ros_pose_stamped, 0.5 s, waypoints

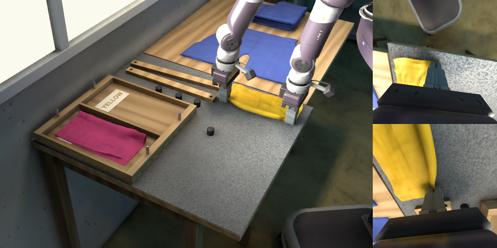R 490 -223 14, -3 -6 -100, 60 80 -6, 4. L 307 -96 15, -4 -6 -100, 60 80 -7, 3. Base. Camera 755 919 849, -10 -77 -63, -99 10 2
right_pose: {position: {x: 0.4903, y: -0.2231, z: 0.0142}, orientation: {x: -0.315, y: -0.949, z: 0.032, w: 0.007}}
right_gripper: {position: 0.0038}
left_pose: {position: {x: 0.3071, y: -0.0962, z: 0.0151}, orientation: {x: -0.315, y: -0.949, z: 0.035, w: 0.008}}
left_gripper: {position: 0.0029}
base: {forward: 0.0000, left: 0.0000, turn_left: 0.000}

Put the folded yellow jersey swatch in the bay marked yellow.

right_pose: {position: {x: 0.4878, y: -0.2253, z: 0.0421}, orientation: {x: -0.312, y: -0.949, z: 0.031, w: 0.007}}
right_gripper: {position: 0.0035}
left_pose: {position: {x: 0.3058, y: -0.0989, z: 0.0426}, orientation: {x: -0.315, y: -0.948, z: 0.034, w: 0.008}}
left_gripper: {position: 0.0041}
base: {forward: -0.0002, left: -0.0002, turn_left: 0.000}
